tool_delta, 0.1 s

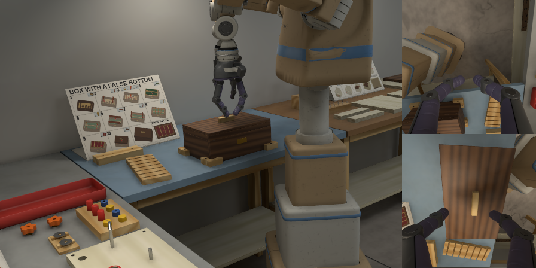R 70 343 1764, 1 100 -2, 54 -2 -84, 69, tips 0 -43 146, 0 43 146. L 66 307 1314, 1 100 0, -89 0 -46, 14, tips 0 15 146, 0 -15 146. Base. Camera 1381, -2 27 96, 100 7 0

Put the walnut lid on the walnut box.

done
